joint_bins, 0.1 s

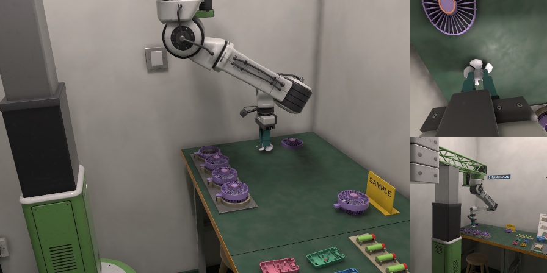R joints 15 59 -98 87 -121 81 -103, 688 274 41, 0 0 -100, -1 -100 0, 21. Torso joints 529. Base. Camera 129 -1095 672, 20 90 -38, 97 -24 -4

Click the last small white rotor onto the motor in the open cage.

130 126 127 141 125 135 138 26 128 128 128 128
